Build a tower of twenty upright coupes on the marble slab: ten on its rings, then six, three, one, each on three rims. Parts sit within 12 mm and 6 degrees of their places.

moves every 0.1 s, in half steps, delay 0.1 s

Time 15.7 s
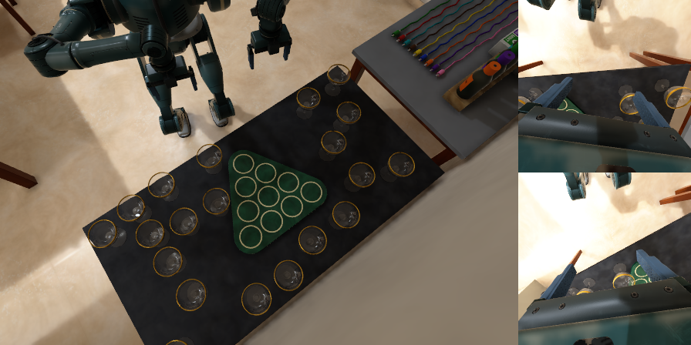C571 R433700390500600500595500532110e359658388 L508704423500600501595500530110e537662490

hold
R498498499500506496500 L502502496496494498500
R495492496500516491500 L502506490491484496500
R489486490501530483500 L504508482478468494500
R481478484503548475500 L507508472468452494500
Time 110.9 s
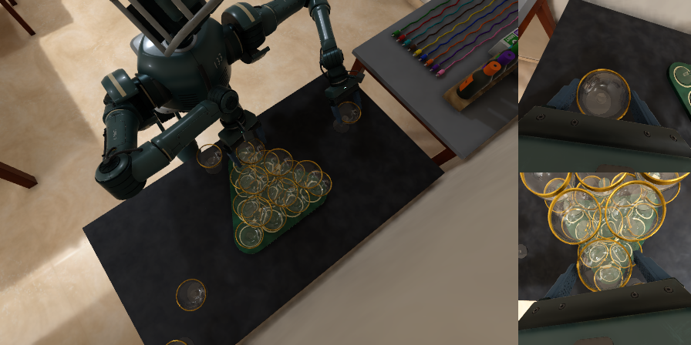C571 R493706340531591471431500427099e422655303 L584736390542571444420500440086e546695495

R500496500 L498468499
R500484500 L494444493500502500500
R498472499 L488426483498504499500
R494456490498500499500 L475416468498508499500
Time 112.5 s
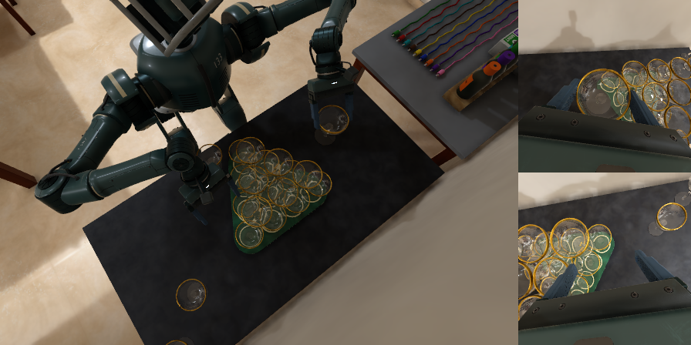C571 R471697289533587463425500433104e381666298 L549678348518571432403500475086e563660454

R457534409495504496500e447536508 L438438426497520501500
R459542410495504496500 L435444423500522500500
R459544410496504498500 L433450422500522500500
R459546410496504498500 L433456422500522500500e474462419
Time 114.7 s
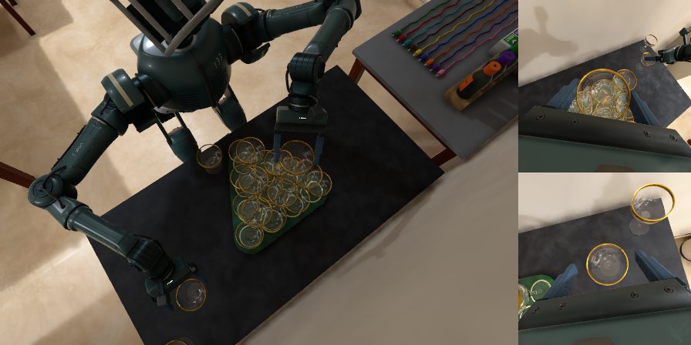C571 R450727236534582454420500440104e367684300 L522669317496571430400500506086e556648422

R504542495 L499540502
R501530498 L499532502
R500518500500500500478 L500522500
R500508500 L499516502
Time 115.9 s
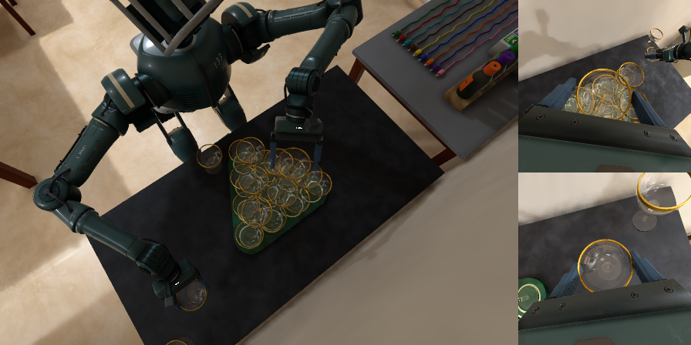C571 R451736235534582454420500440087e368685300 L522679317496571430400500506099e558651422

R500468500 L500496500
R504444506 L500486500
R508424515498496499500 L499472502
R517414530498492499500 L491456505500504500500
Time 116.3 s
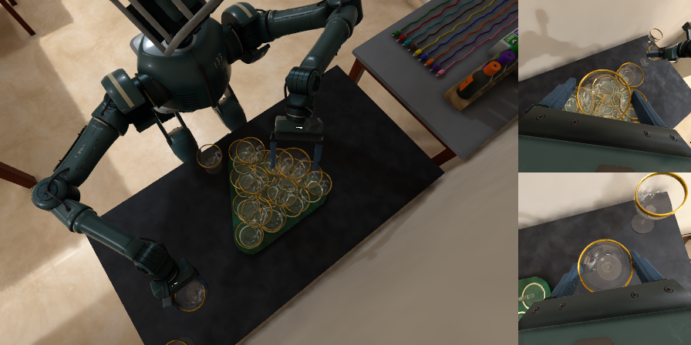C571 R451728236534582454420500440087e367683300 L522677317496571430400500506099e557650422

R526414543500488500500 L480448510503506499500
R535416556500484500500e504470502 L457456520507512499500
R539420567500482500500 L436472532509520500505e485478495
R540422570500482500500 L419490541512526499500e486480493
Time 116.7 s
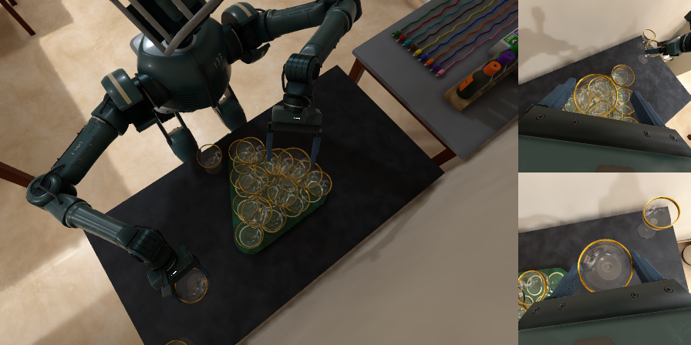C571 R457710246539582457426500433087e368677300 L515668320492573432401500512099e555646421

R544422571500480500500 L405502546512528497500
R542424571500480500500 L405518546515530496500
R542422571500480500500 L408526545513530495500
R542422571500482500500 L414540541513526495500
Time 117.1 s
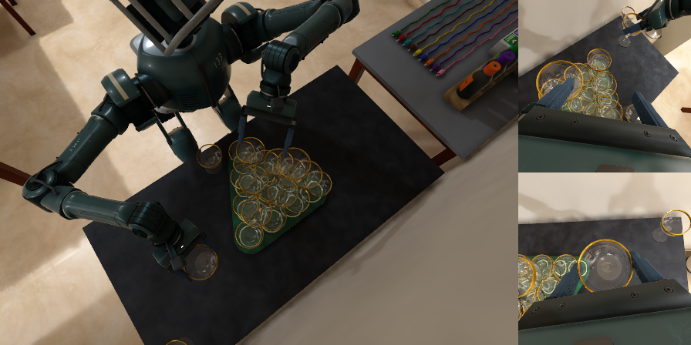C571 R465694262544582463436499423087e372671300 L496669329480580443405500533104e552644418

R543424569500482500500 L419552539512524494500
R542424571501482498500 L422562538511524496500
R542426571501480498500 L425566537511524496500e486500469
R543428573500480500500 L427570538509524495500e480496466
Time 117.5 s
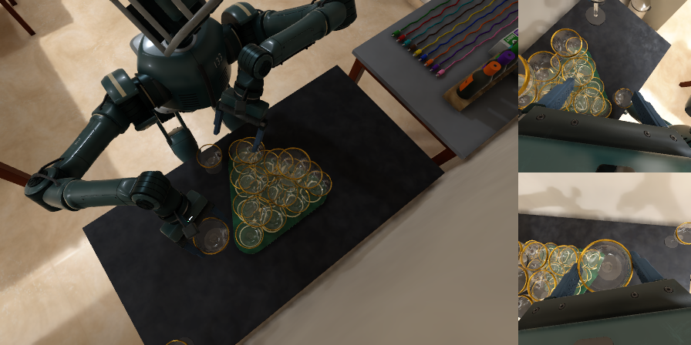C571 R474678277549582469447500415087e380664299 L479681337474585454413500549104e549643411

R544432576500480500500 L427570537509522495500
R547436579500478500500 L433572535509522495500
R547440582500478500500 L439578531507520494500
R548442585500478500500e551456513 L450586525507516494500
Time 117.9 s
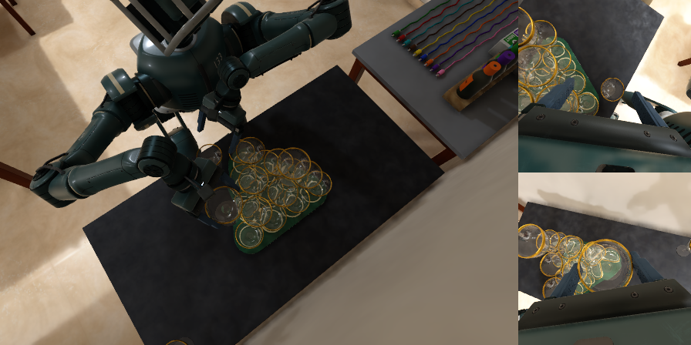C571 R483664293553582478462500408087e390655300 L464696345471589464422500562104e544644402

R548442585500478500500e551456518 L461588521504512495500
R549442583500476500500e555458519 L473588514503508499500
R549444583501476498500 L484580510503506499500
R548454585501478498500 L493560506
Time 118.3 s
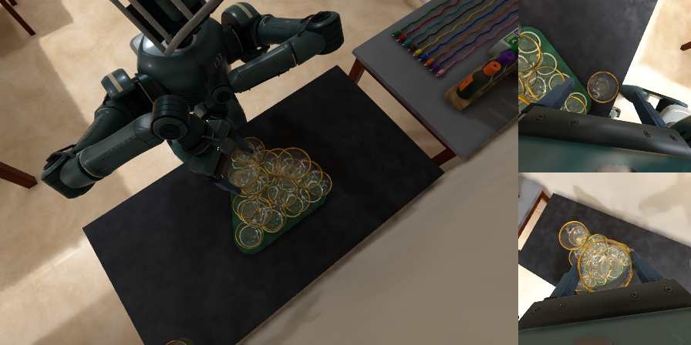C571 R493652311556582487478500403087e402646304 L457715348471590469427500568104e540647394

R544472580500480500500 L496536503
R537502566500482500500 L500518500
R528534549501486498500 L501508498
R516564527501492498500 L501504498
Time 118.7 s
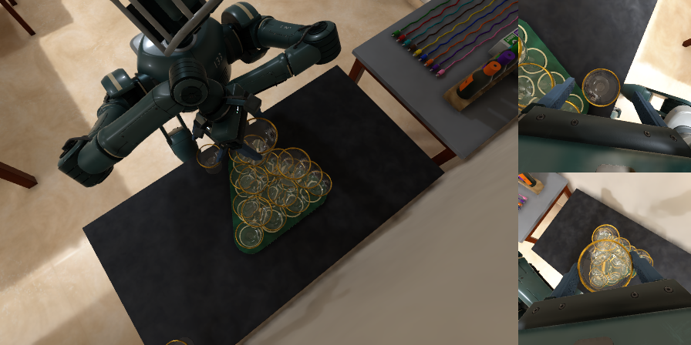C571 R501649327557582495491500400087e410644306 L457722349471591469427500569104e539649392

R506576512
R500560504500498500500
R498538499
R500520500
